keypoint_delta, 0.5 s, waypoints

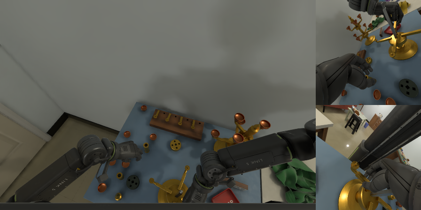R 127 647 20, -3 100 1, -45 0 -89, 8, tips 12 30 104, 20 50 105, 5 50 105, -8 35 47, -18 35 43. L -99 608 167, 0 100 0, -94 0 -34, 18, tips 12 -24 105, 20 -55 106, 5 -54 106, -9 -34 55, -18 -33 50. Base. Head 0 54. Camera 790, 0 81 58, 100 0 0

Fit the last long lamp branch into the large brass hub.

R505507502487500494495500506t501511496i499495498m500494498r500499501l500500500 L500500500496500498504500501t500501500i500500500m500500500r500500499l501500500 B500500500 E501500
